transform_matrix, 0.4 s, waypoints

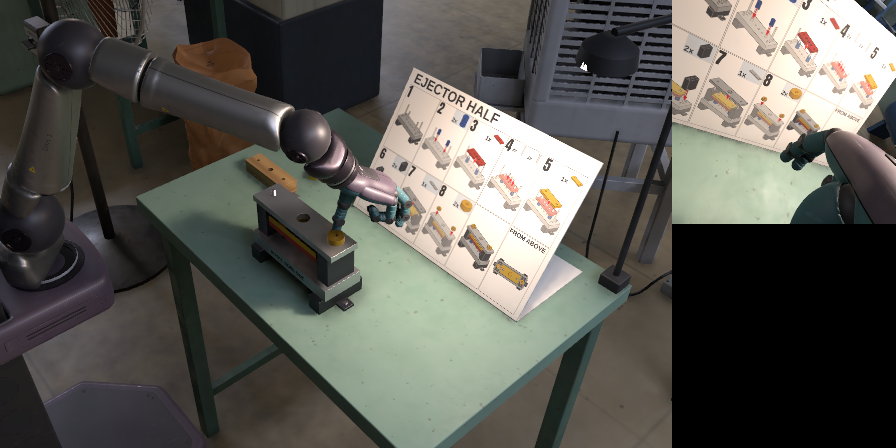R 486 -402 144, 0 1 -100, 93 -37 -1, 93, tips 21 -9 124, 24 99 125, 6 99 125, -10 40 66, -21 39 59. Base. Camera -165 -1069 918, 50 58 -64, 76 -65 0
matrix: 0.373 0.928 -0.003 0.486 0.928 -0.373 0.010 -0.402 0.008 -0.006 -1.000 0.144; gripper: 0.093; thumb: 0.021 -0.009 0.124; index: 0.024 0.099 0.125; middle: 0.006 0.099 0.125; ring: -0.010 0.040 0.066; little: -0.021 0.039 0.059
base: 0.000 0.000 0.000

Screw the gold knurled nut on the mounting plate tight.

matrix: 0.369 0.929 -0.002 0.466 0.929 -0.369 0.006 -0.424 0.005 -0.004 -1.000 0.144; gripper: 0.088; thumb: 0.010 -0.004 0.124
